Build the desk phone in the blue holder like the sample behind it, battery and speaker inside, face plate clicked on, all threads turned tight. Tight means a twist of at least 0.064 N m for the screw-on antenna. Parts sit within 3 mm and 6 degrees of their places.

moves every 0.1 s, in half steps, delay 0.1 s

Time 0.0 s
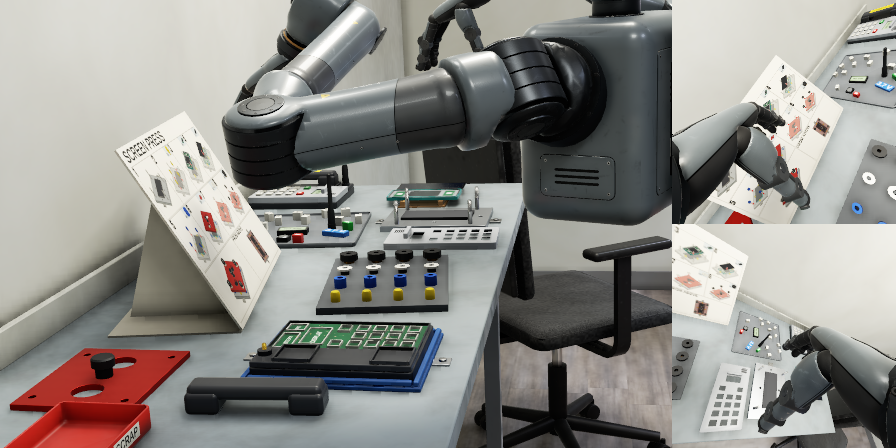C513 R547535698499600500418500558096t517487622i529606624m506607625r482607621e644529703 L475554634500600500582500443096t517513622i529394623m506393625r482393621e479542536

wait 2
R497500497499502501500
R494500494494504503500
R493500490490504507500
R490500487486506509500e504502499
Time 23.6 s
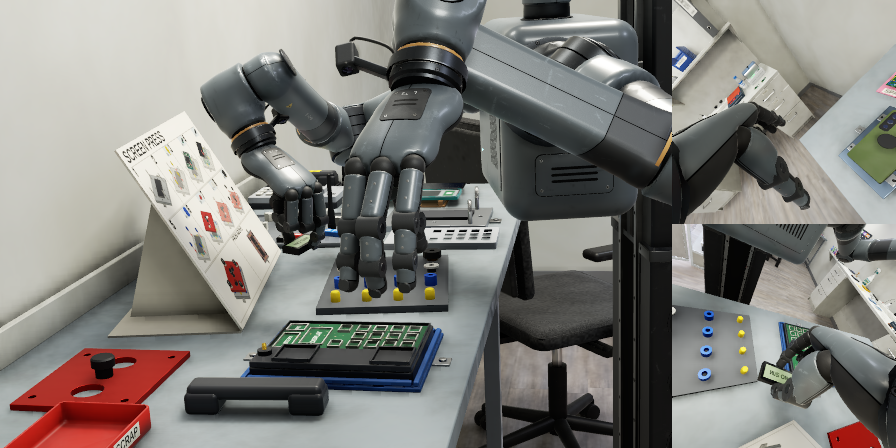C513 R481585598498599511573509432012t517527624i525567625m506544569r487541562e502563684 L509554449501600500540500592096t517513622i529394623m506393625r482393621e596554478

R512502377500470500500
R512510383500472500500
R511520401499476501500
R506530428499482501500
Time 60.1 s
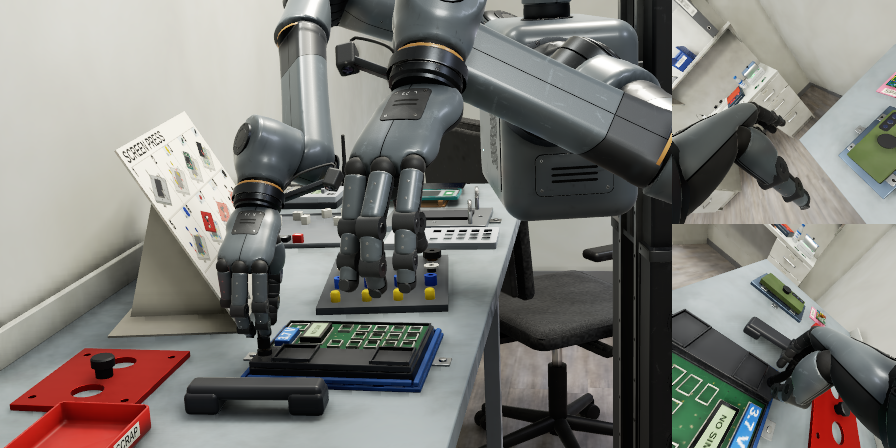C513 R472596545500600501478501402025t517526624i525568625m506567625r487540566e492502644 L509554449501600500540500592096t517513622i529394623m506393625r482393621e596554478

R503500500499460499500
R500500503500458500500e472586537
R499500501501458499500e476598530
R499500501501444499500e483616517
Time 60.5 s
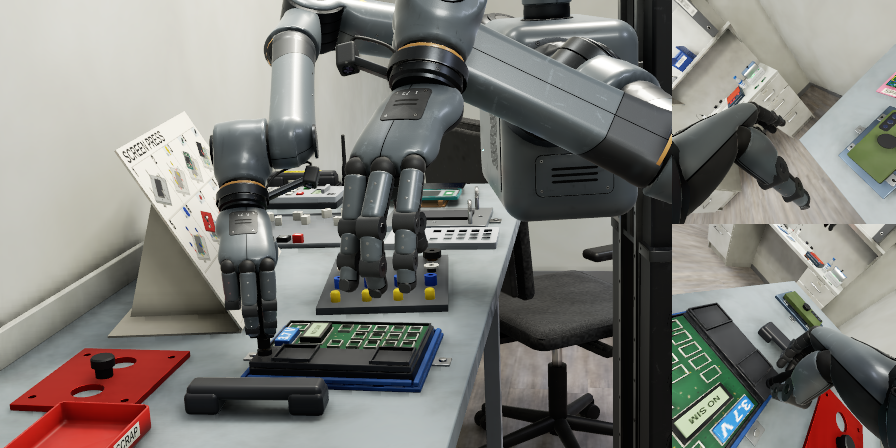C513 R472596545500600500508500400025t517526624i525568625m506567625r487540566e489512648 L509554449501600500540500592096t517513622i529394623m506393625r482393621e596554478

R499500501500420500500
R499502501500402500500
R499500499500398500500
R501500499500408500500
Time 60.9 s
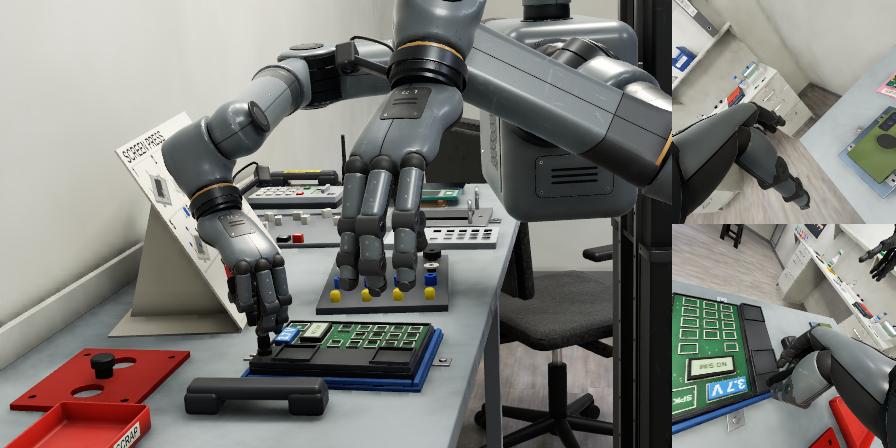C513 R471596546500600500562500422025t517526624i525568625m506567625r487540566e487533645 L509553449501600500540500592096t517513622i529394623m506393625r482393621e596554478

R501500499500428500500
R500500500500454500500
R500498500501478501500
hold
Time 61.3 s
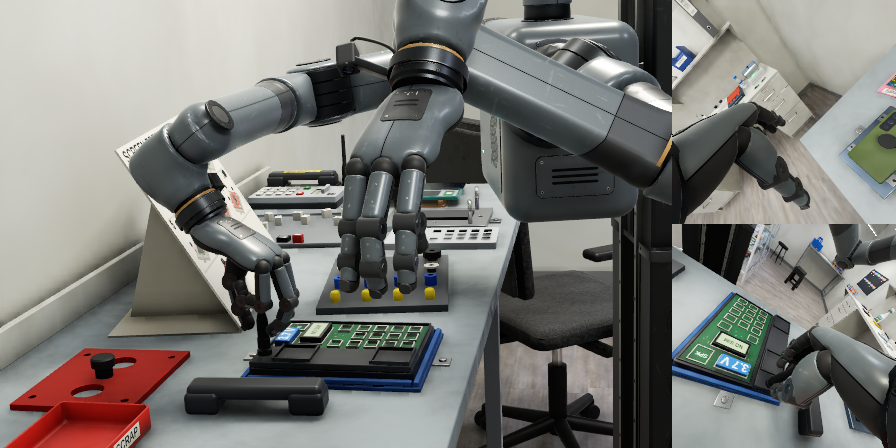C513 R472596545501600499590499457025t517526624i525568625m506567625r487540566e491538629 L509554449501600500540500592096t517513622i529394623m506393625r482393621e596554478

hold
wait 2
Rt500505500i500495500m500495500
R499502501
Rt500505500i500495500m500495500
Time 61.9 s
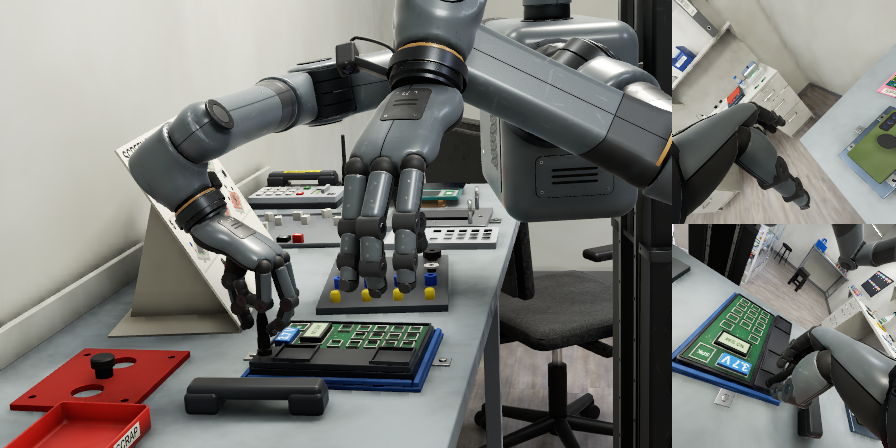C513 R471596545500600500591500458023t517527624i525567625m506566625r487540566e491538628 L509554449501600500540500592096t517513622i529394623m506393625r482393621e596554478

Rt500504500i500495500m500494500
Rt500504500i500495500m500495500
Rt500504500i499495500m500494500
Rt500504500i499494500m500494500
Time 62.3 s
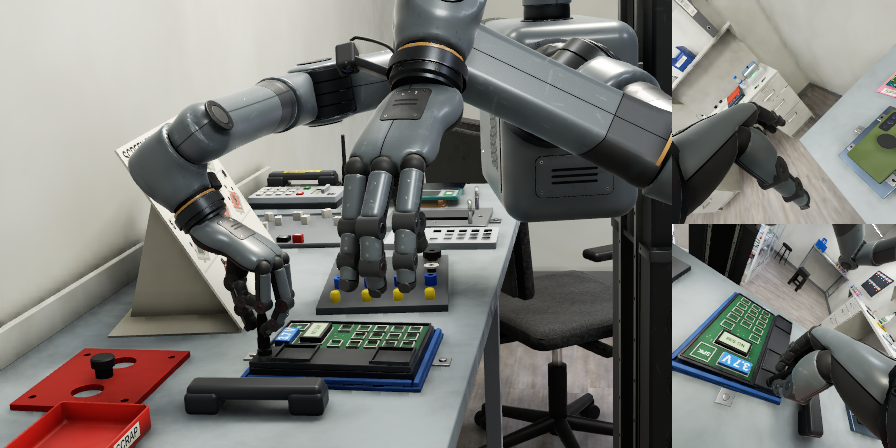C513 R471597546500600500591500458010t517533624i525560625m506559625r487540566e491538628 L509554449501600500540500592096t517513622i529394623m506393625r482393621e596554478

Rt499500500i500499500m500494500
Rt500505498i500497498m500498498
Rt501512496i500494498m500496497r500501498
R499500501t502515495i499493497m500496496r500500497
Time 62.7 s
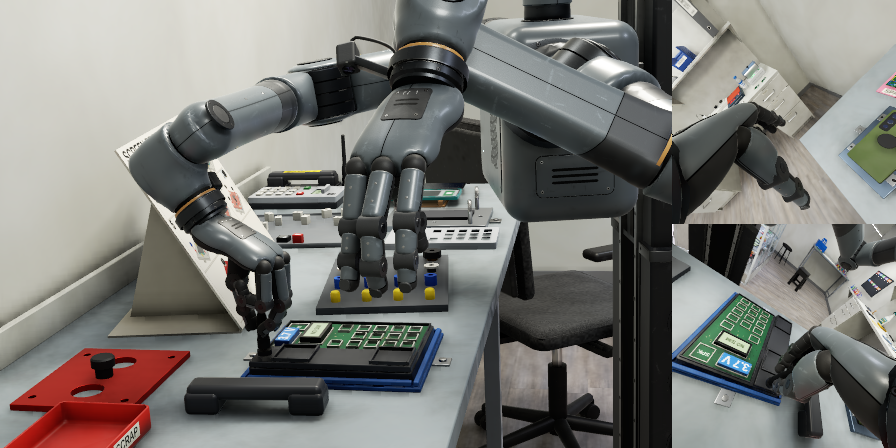C513 R471596546500600500591500458007t517533624i524558625m506555626r487540566e491538628 L509554449501600500540500592096t517513622i529394623m506393625r482393621e596554478

Rm500495497
Rm500494497r500500497
Rr500500497
Ri499492497
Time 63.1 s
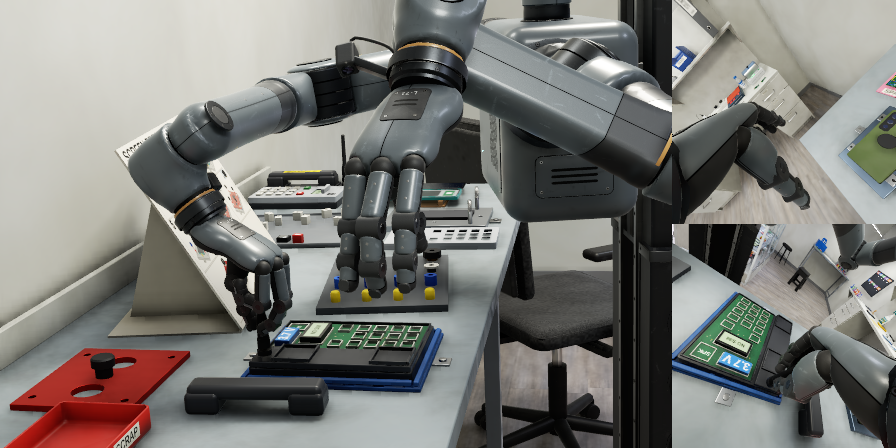C513 R471597546500600500591500458005t517535623i524558625m506556624r487540563e491538628 L509554449501600500540500592096t517513622i529394623m506393625r482393621e596554478

Rr500500497
Rt502514495
Rr500501497
Rm500493497
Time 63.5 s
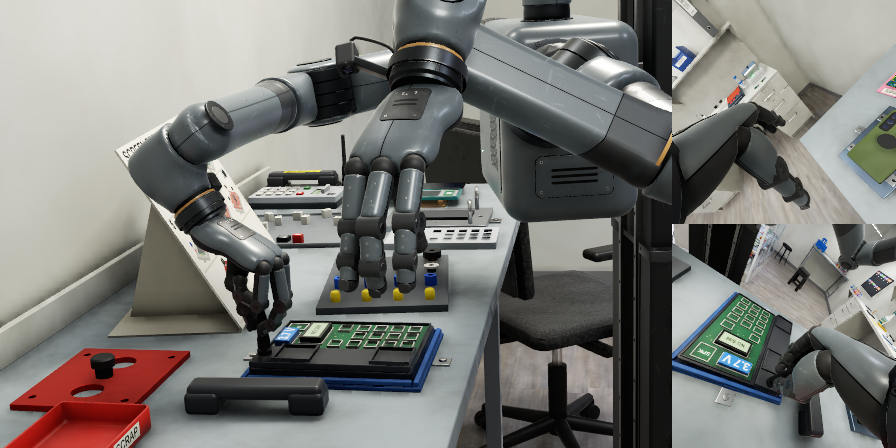C513 R471597546500600500591500458005t517536623i524558624m506556624r487540559e491538628 L509554449501600500540500592096t517513622i529394623m506393625r482393621e596554478

Rt502515495i499491497r500501498
Rr500501499
R501496501r500501499
Rt502516495r500501499
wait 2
R501498501500522500500e490492527
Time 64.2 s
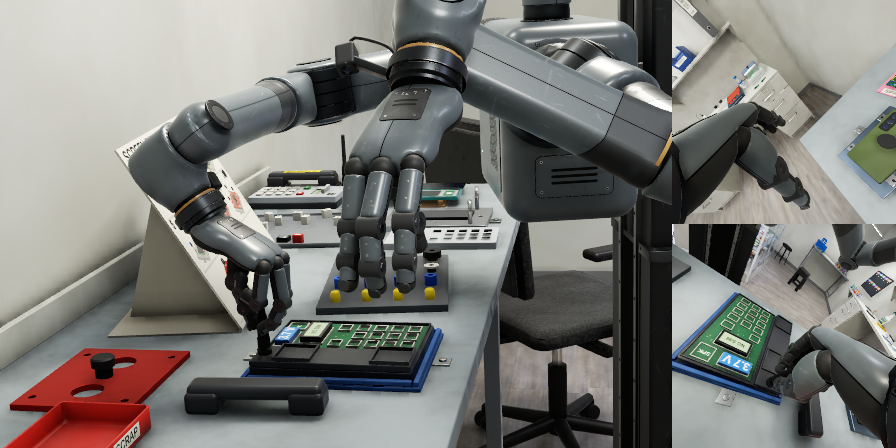C513 R471596546500600500591500458005t517536623i524558625m506555624r486542556e491538628 L509554449501600500540500592096t517513622i529394623m506393625r482393621e596554478

R503498500500546500500
R501498501500572500500t502517494i499490497m500492496
R500498503500590500500e482472595
R501498501499598501500
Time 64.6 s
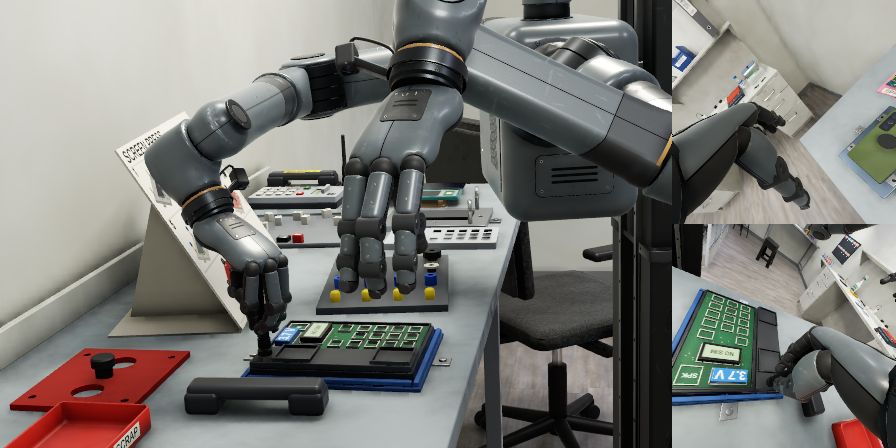C513 R471596546500600501568501426004t517536623i524558625m506555625r486542556e488537638 L509554449501600500540500592096t517513622i529394623m506393625r482393621e596554478

R503498500500598503500t503517494i499490496e496422564
R503498500499582501500e504404530
R501498499497564500500
R500496500500556500500
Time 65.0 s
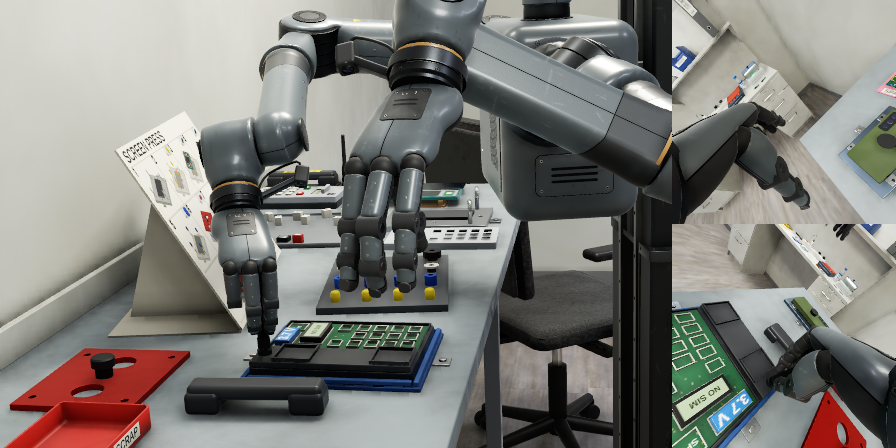C513 R471596546500600501510501400004t517536623i524558625m506555624r486542556e487522651 L509554449501600500540500592096t517513622i529394623m506393625r482393621e596554478

R500496500500554500500e518426479
R501498501500554500500
R503498500500554500500
R501498499499554501500
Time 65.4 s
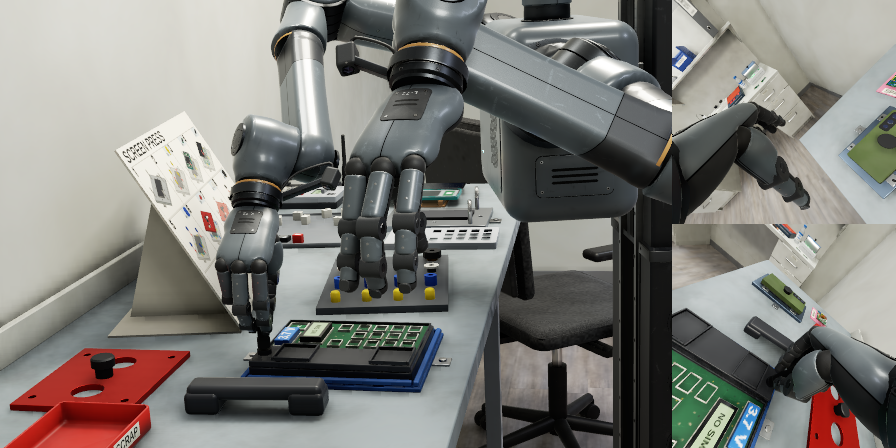C513 R472596545500600501471501404004t517536623i524558625m506555624r486542556e490508648 L509554449501600500540500592096t517513622i529394623m506393625r482393621e596554478

R500498500499562501500
R500498500499582501500e493530485
R500498497499596501500
R500498497499602501500e504512436
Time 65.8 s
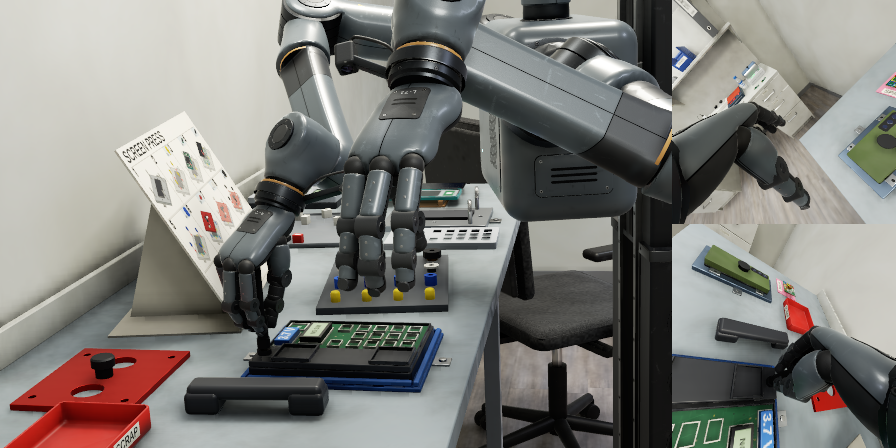C513 R472596546501600500426501432004t517536623i524558625m506555624r486542556e489514648 L509553449501600500540500592096t517513622i529394623m506393625r482393621e596554478

R500496497501602501500
R500496500501602501500
R500498500501602501500e519520415
R500498500501604501500
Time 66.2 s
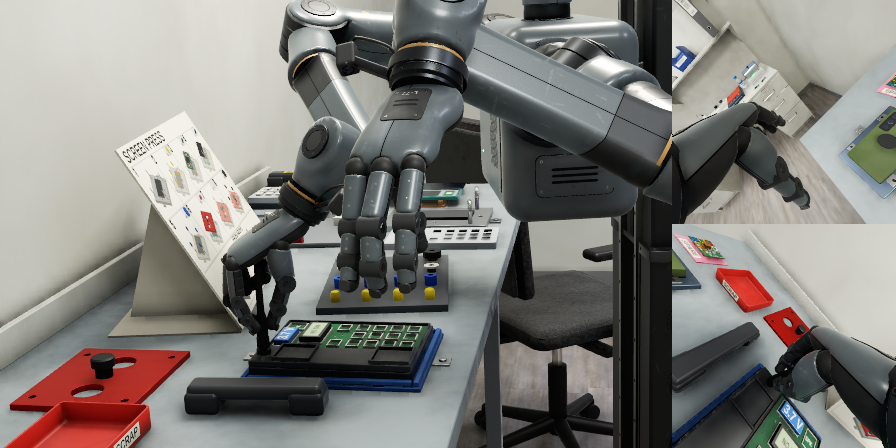C513 R472596545501600499400501500004t517536623i524558625m506555624r486542556e490517634 L509554449501600500540500592096t517513622i529394623m506393625r482393621e596554478

R500498500501596501500t502511497i499494498m500496498
R500498500503576500500t500502500i500499500m500499500e525522440
R501498501501552499500t500499500i500501500m500501500
R501498501500524500500t500499500i500502500m500501500
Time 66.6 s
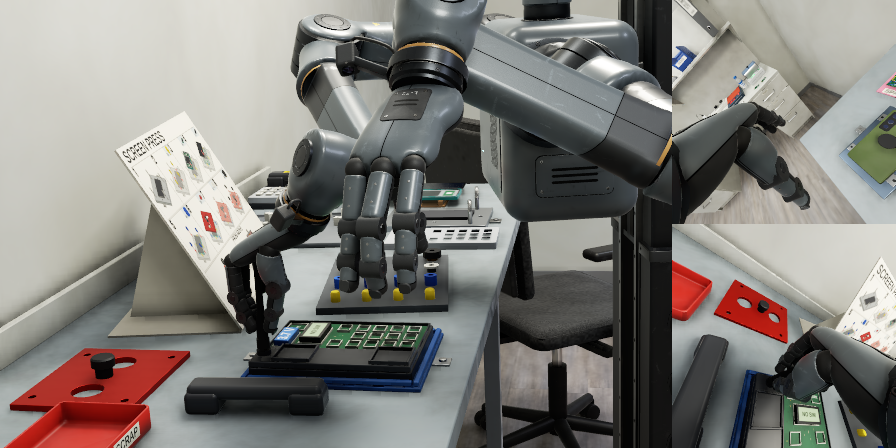C513 R472596545500600500419500559006t517535624i525558625m506556625r486542556e495523619 L509554449501600500540500592096t517513622i529394623m506393625r482393621e596554478

R501500501500498500500t500498499m500502499
R501498501500472500500t500498499i500502499m500502499
R499498501500448500500t500493500i501507500m500510500r500499503
R499500501500424500500t500495500i501507500m500509500r500498506
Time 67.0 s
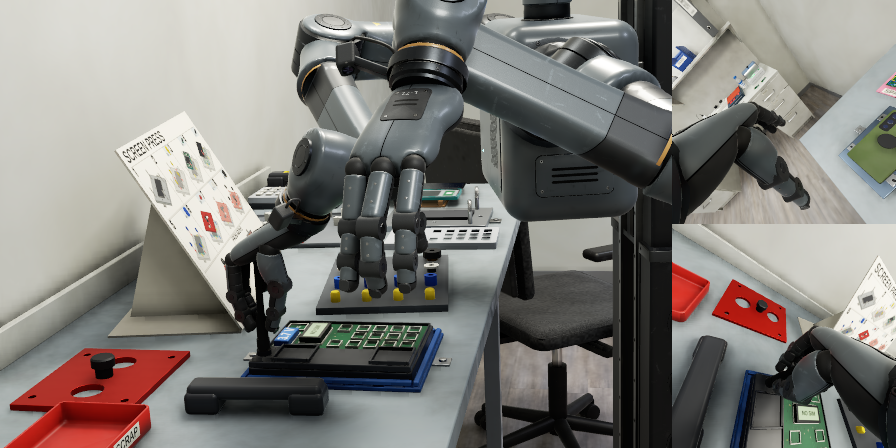C513 R472596545500600500415500553011t517532623i525561625m506558624r486542556e495523618 L509554449501600500540500592096t517513622i529394623m506393625r482393621e596554478

R501500501500406497500i500504500r500498508e477468572
R503500503500398497500m500502500
R503500503499396499500r500500504e482476584
R501502501499398499500r500500503
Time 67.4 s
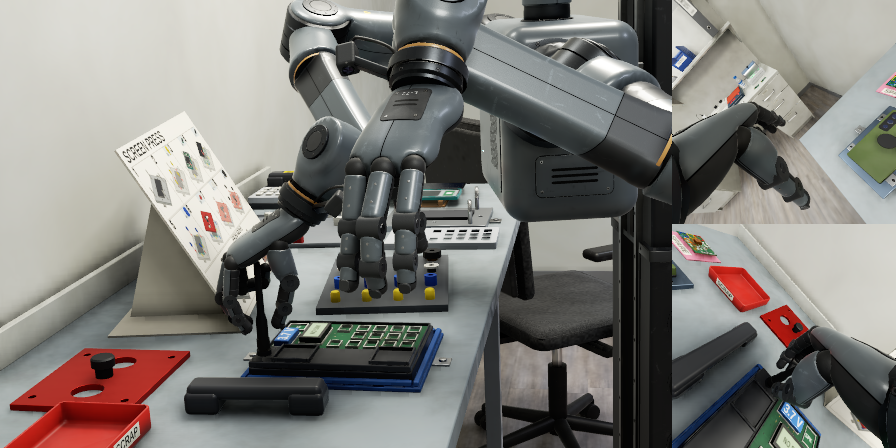C513 R472596545500600500401500487022t517528623i525566625m506567624r487540564e490517632 L509554449501600500540500592096t517513622i529394623m506393625r482393621e596554478

R501500501500398497500
R500502503500398497500e496488564
R499500501499406499500
R499498501499424499500
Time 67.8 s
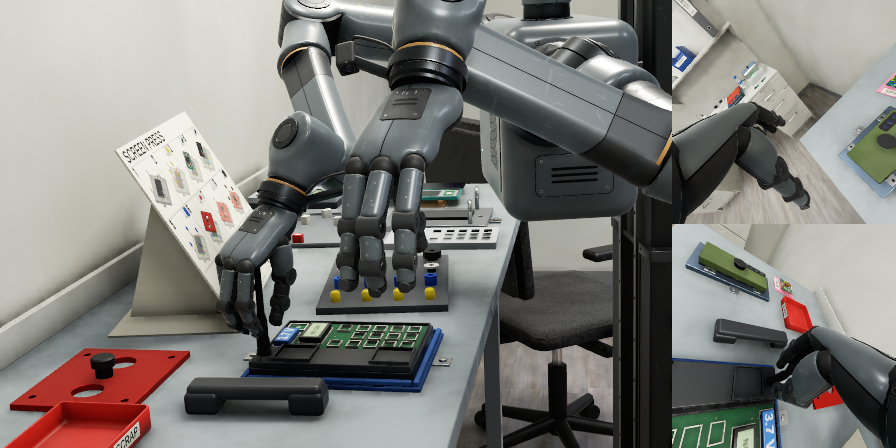C513 R472596545500600501436501423022t516528623i525566625m506567624r487540567e489514648 L509554449501600500540500592096t517513622i529394623m506393625r482393621e596554478

R499498501499438499500e513454493
R499500501500446497500
R497498500500450497500e513466473
R497498497499452499500e493524504
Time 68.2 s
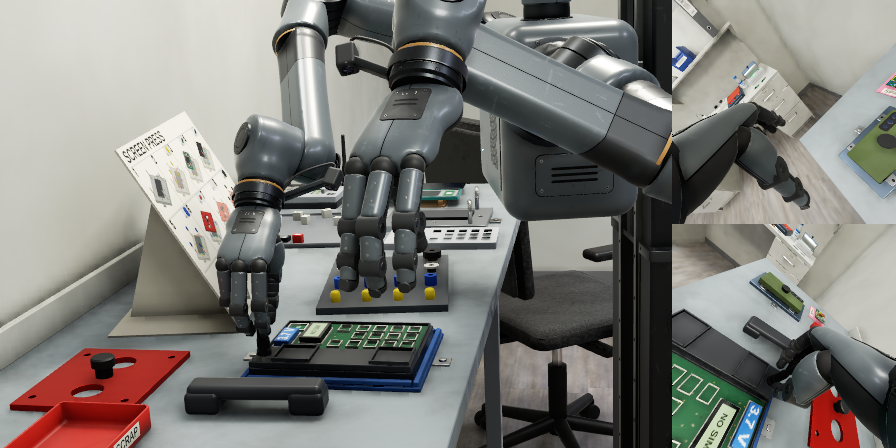C513 R472596546500600501477501403022t516528623i525566625m506567624r487540567e491505647 L509554449501600500540500592096t517513622i529394623m506393625r482393621e596554478

R501500499500454500500e478574528
R500502503500454500500e476598533
R500500503500450500500e483602523
R500500500500432500500e491622497 Le500498500
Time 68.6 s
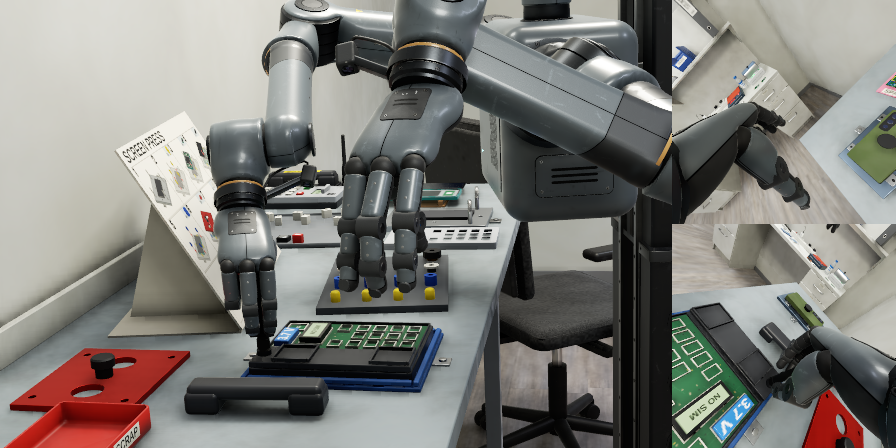C513 R471596545500600500511500401022t516528623i525566625m506567624r487540567e488517650 L509554449501600500540500592096t517513622i529394623m506393625r482393621e596554478

R500500500500412500500t500501500i500498500m500498500
R499502501501402499500t500504500i500495500m500495500
R499500499500400500500
R501500499500416500500i500495500m500495500
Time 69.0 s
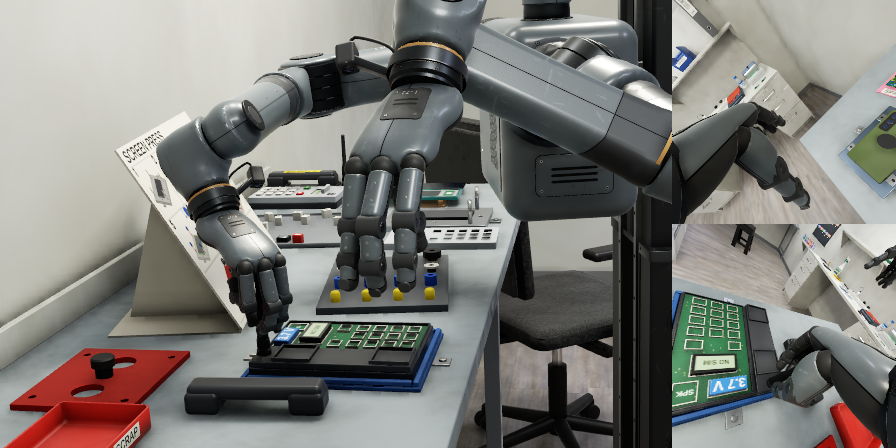C513 R471596546500600500568500426017t517530623i525563625m506564625r487540567e488537644 L509554449501600500540500592096t517513622i529394623m506393625r482393621e596554478

R500500500500438500500t500503500i500495500m500495500
R499498501501464501500t500503500i500495500m500495500
Rt500503500i500495500m500495500
Rt500499500i500495500m500495500
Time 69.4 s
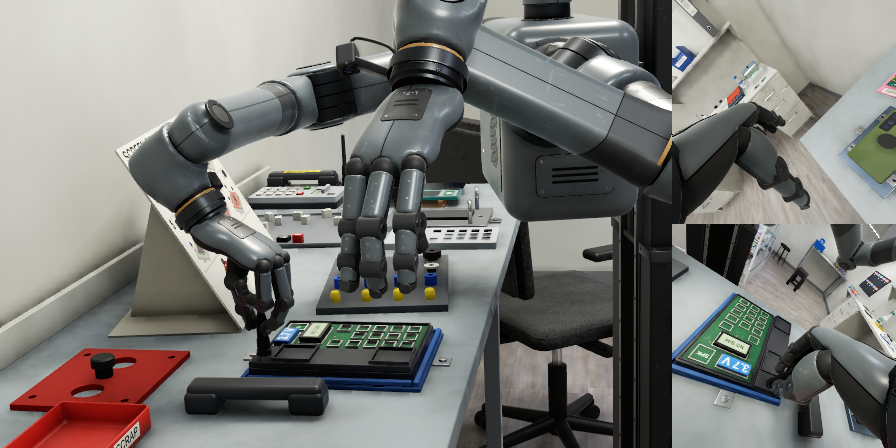C513 R472596546500600500591500458009t517532623i524558625m506558625r487540567e491539629 L509554449501600500540500592096t517513622i529394623m506393625r482393621e596554478

Rt500502499i500498499m500499499
Rt501509498i500496498m500497498r500500498
Rt502517495i500493497m500494496r500500497
R500500500t502518494i499492497m500492496
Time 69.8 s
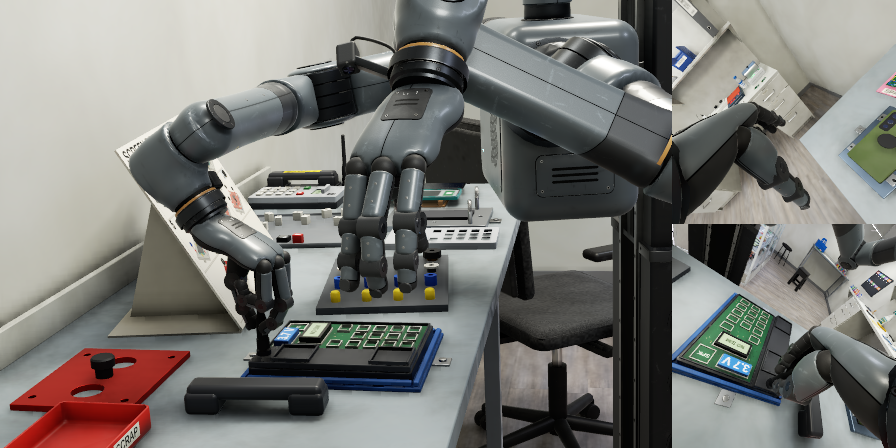C513 R471596546500600500591500458006t517534623i524556624m506556624r487540566e491539628 L509554449501600500540500592096t517513622i529394623m506393625r482393621e596554478

Rt502517494i499491497r500500497
R500500500500510500500m500492496r500500497
R500500500500528500500e489496534
R501500501500554500500i499491496r500500497
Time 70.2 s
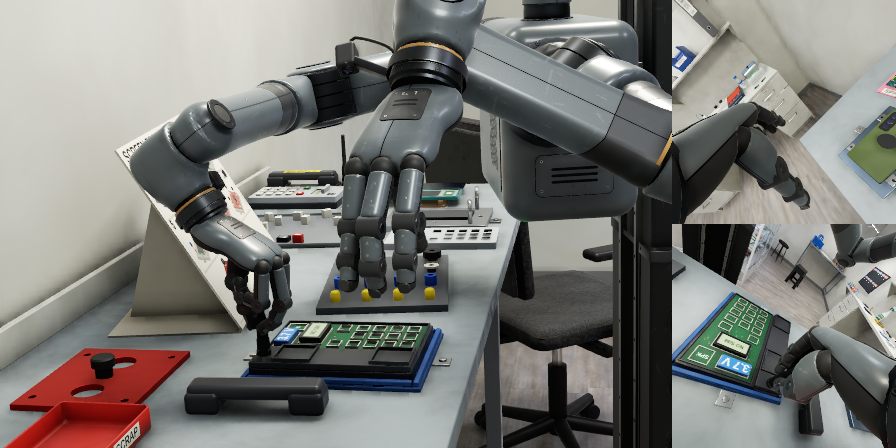C513 R471596546500600500588500453005t517535623i524556625m506556624r487540562e491539629 L509554449501600500540500592096t517513622i529394623m506393625r482393621e596554478

R501500501500580500500
R500500503500594500500e484474599
R500500503499596501500i499491497r500501498
R501500501500590503500e496422555
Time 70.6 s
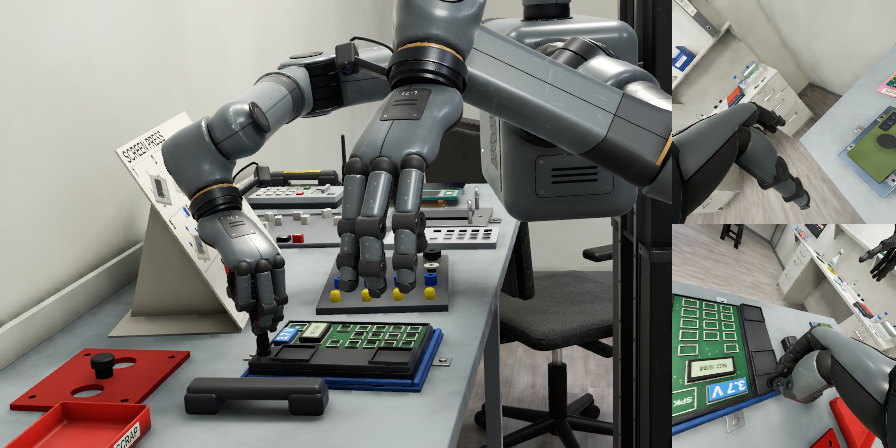C513 R471596546500600501547501412004t517535623i524556624m506556624r487540560e487537645 L509554449501600500540500592096t517513622i529394623m506393625r482393621e596554478

R500500500500576500500e504392518
R500500500500562500500r500501498e514380491
R499500501500556500500
R499500501500554500500
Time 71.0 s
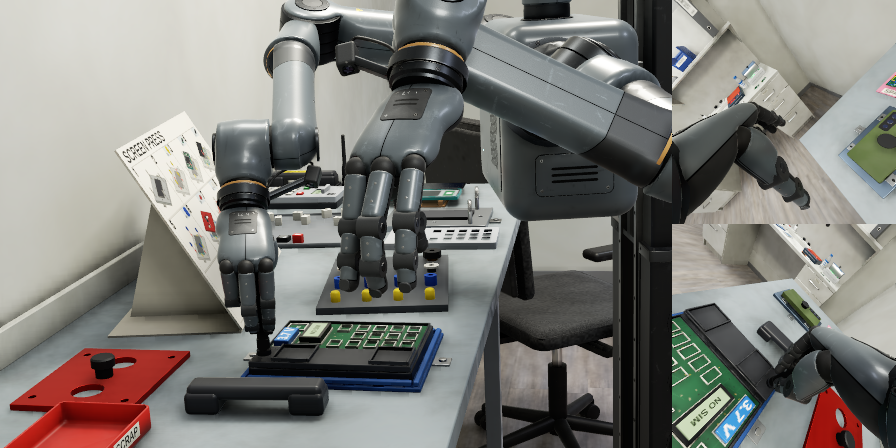C513 R472596545500600501496501400004t517535623i524556625m506556624r487542557e488516651 L509554449501600500540500592096t517513622i529394623m506393625r482393621e596554478

R500500503500554500500
R500500503500556500500
R500500500499560501500
R500500500500574503500
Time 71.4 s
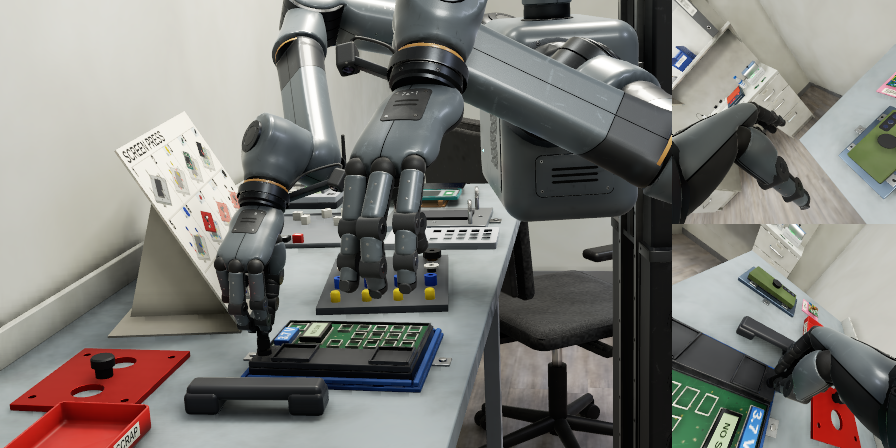C513 R472596545501600500457501410004t517535623i524556625m506556624r487542556e490510650 L509554449501600500540500592096t517513622i529394623m506393625r482393621e596554478

R500500500501590501500e496526470
R500500500500602500500
R500500500501604501500e505512432
R500500500501604501500
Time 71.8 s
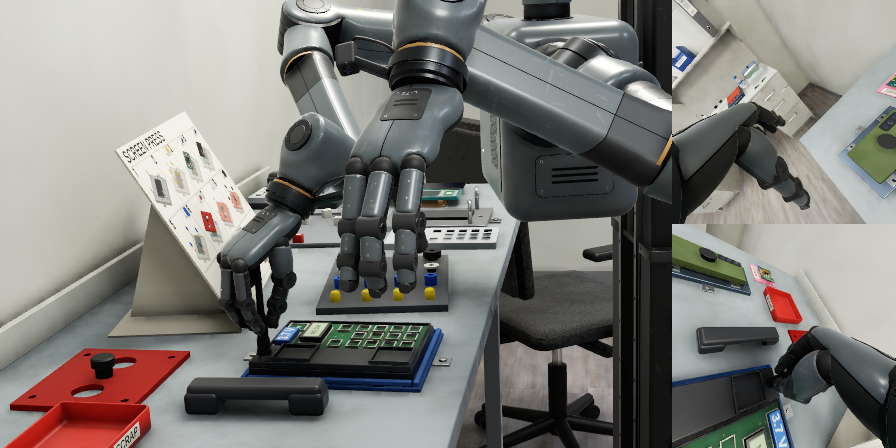C513 R472596545501600500411501455004t517535623i524556625m506556624r487542556e488516645 L509554449501600500540500592096t517513622i529394623m506393625r482393621e596554478

R499500501501604501500e516518415
R499500501501604501500
R500500500501600501500t502514496i499492497m500493497r500501500
R501500501501584501500t501506499i500497499m500497499e525526432
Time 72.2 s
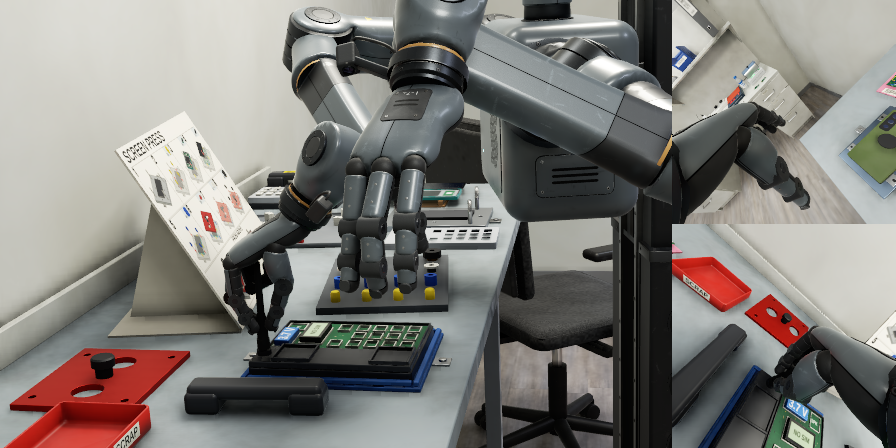C513 R472596545500600499404501529004t517535623i524556625m506556624r487542556e491520628 L509554449501600500540500592096t517513622i529394623m506393625r482393621e596554478

R501500501501564501500t500499500i500501500m500501500r500499500e525506446
R501500501500538500500i500501500m500501500r500499500
R501500501500512500500t500498500i500502500m500502500
R501500501500484500500t500498500i500502500m500502500
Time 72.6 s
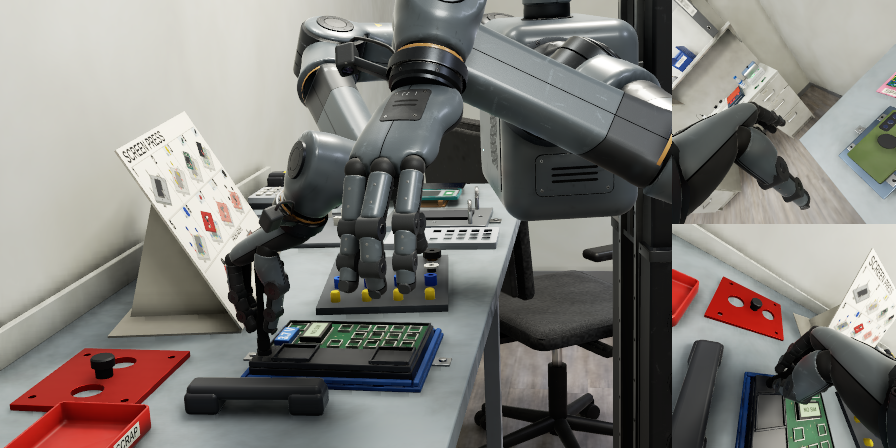C513 R472597545500600500423500564008t517533623i524558625m506558625r487542556e496523617 L509554449501600500540500592096t517513622i529394623m506393625r482393621e596554478

R501500501500460500500t500496500i500505500m500505500r500500501
R500498503500434500500t500494500i501509500m500508500r500499505e481472548
R499498501499412499500t500496500m500506500r500500506
R501500501500400497500i500504500r500499505e477468578
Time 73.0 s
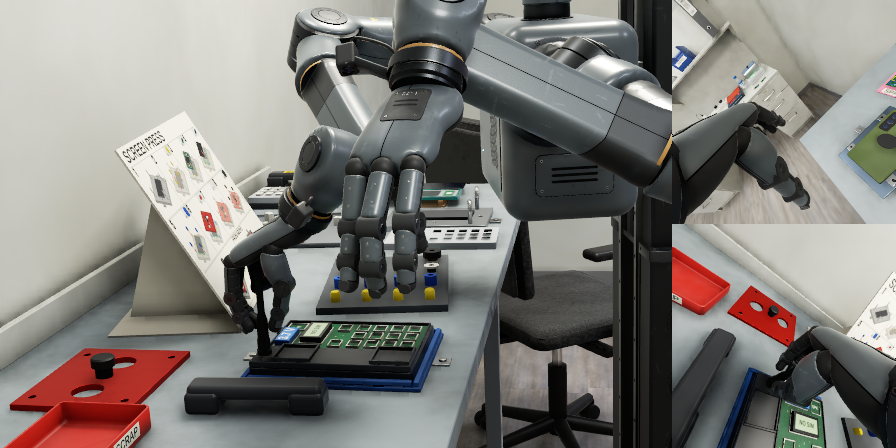C513 R472596545500600500406500533019t517529623i525565625m506564624r487541559e494521622 L509554449501600500540500592096t517513622i529394623m506393625r482393621e596554478

R501500501500398497500r500499505
R501498501499398499500i500499500r500499504e485480581
R501500501499398499500r500500503
R500500503499398499500r500500502e495486571
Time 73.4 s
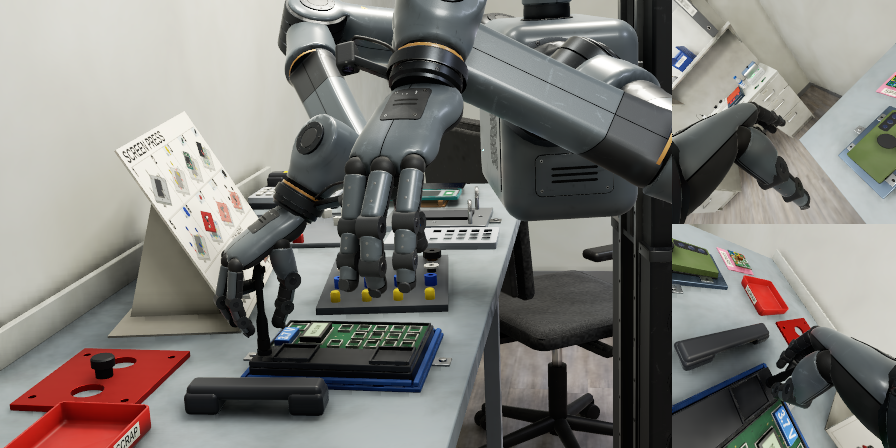C513 R472596545500600501408500460022t516528623i525567625m506566624r487540565e489515638 L509554449501600500540500592096t517513622i529394623m506393625r482393621e596554478

R499500501499398499500
R499498501499414499500
R499500501500432497500
R499500499500442497500
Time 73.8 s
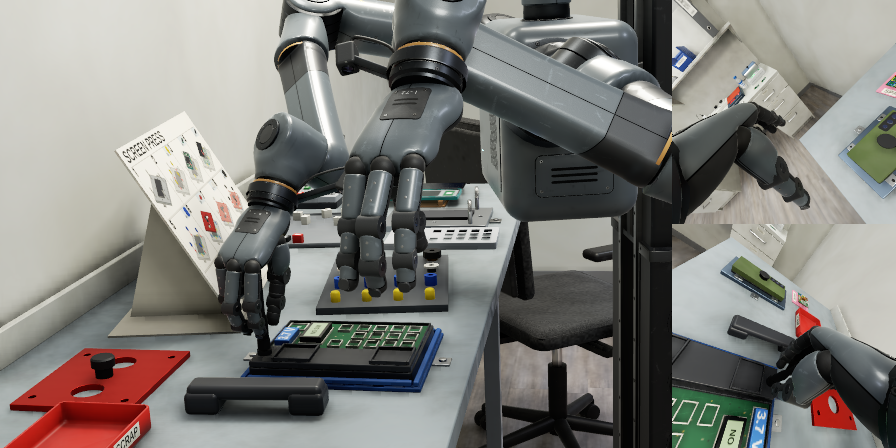C513 R472596546500600501454501411022t516528623i525566625m506566624r487540567e489512650 L509553449501600500540500592096t517513622i529394623m506393625r482393621e596554478

R497498500499446499500
R497498500499450499500
R499498499500452500500e486546514
R501500499500452500500e476590533
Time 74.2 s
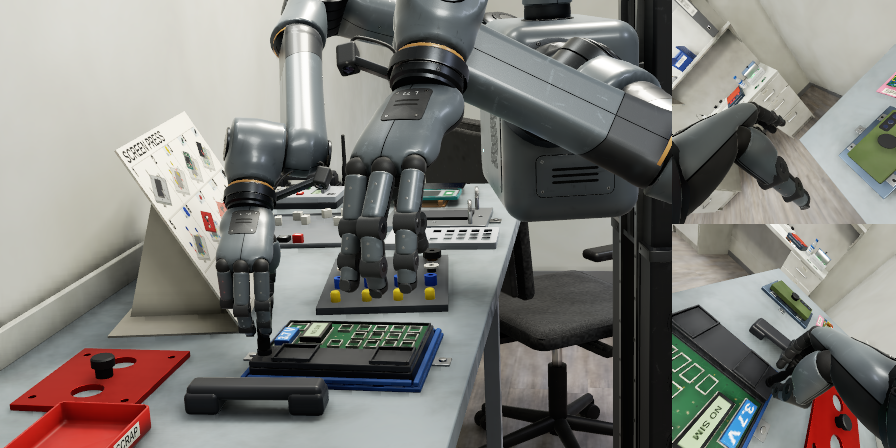C513 R472596545500600500491500400022t516528623i525566625m506566624r487540567e491506647 L509554449501600500540500592096t517513622i529394623m506393625r482393621e596554478

R500500503500452500500e479604527
R500500503500438500500e486618506
R500502500500418500500i500498500
R500502500501404499500t500504500i499494500m500495500
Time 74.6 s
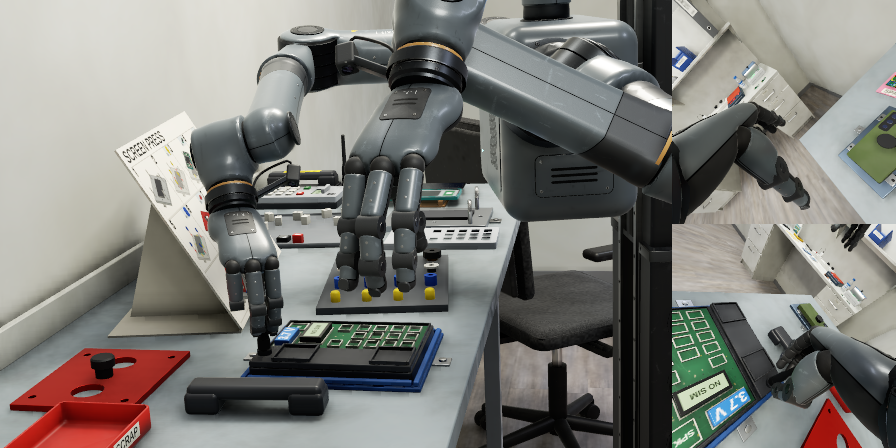C513 R471596546500600500532501405022t516528623i525566625m506566624r487540567e487527651 L509554449501600500540500592096t517513622i529394623m506393625r482393621e596554478

R499498499500398500500
R501500499500410500500t500504500i499493499m500495500
R501500499500430500500t500504500i499493499m500495500e521502414
R500500500501458501500m500495500
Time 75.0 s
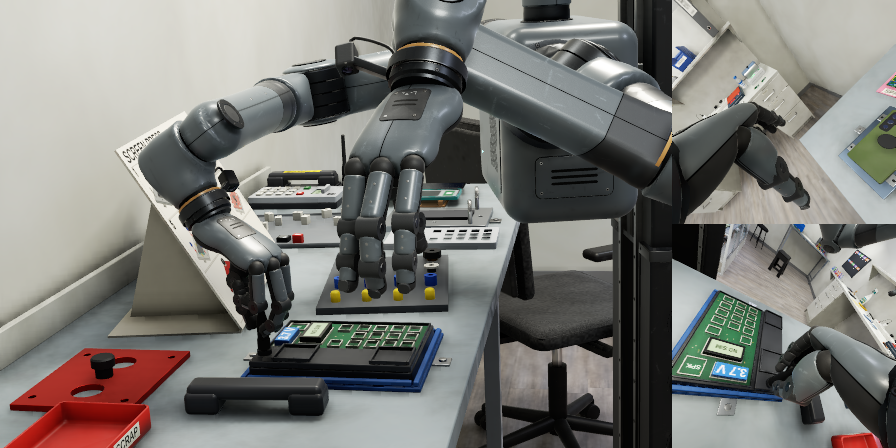C513 R472597546500600500584500446012t517531623i525559625m506561625r487540567e489539635 L509554449501600500540500592096t517513622i529394623m506393625r482393621e596554478

R499500501501482501500t500499500i500499500m500495500
R499500501i500501500m500495500
Rm500495500
Rt501505499i500497499m500498499
